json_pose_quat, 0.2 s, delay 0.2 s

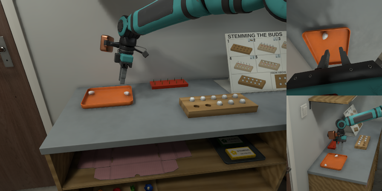R 812 202 890, 4 23 -97, -98 19 0, 31. Camera 107 411 1155, 82 -37 -43, -42 -91 -3
{"arm": {"position": [0.812, 0.202, 0.890], "rotation": [0.090, -0.633, 0.765, 0.076], "gripper": 0.031}}

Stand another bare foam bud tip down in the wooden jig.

{"arm": {"position": [0.895, 0.295, 0.872], "rotation": [0.021, -0.679, 0.733, 0.021]}}
